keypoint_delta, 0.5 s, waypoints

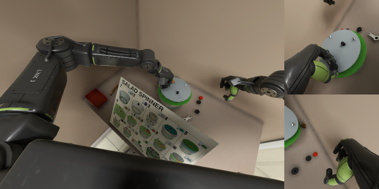R 407 437 304, 0 100 0, 15 0 99, 30, tips 16 16 107, 16 77 108, 6 44 75, -10 40 66, -21 40 59. L 120 462 367, -1 100 1, -93 0 -36, 18, tips 16 -30 124, 23 -63 125, 6 -64 125, -10 -41 57, -22 -41 51. Base. Head 9 56. Camera 603, 0 83 56, 100 0 0

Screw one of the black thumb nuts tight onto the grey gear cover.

R500500500501500505499500496t501501500i500500500m500500500r500500500l500500500 L500501501517499522489499477t500481494i498509497m500509497r499499499l501501500 B500500500
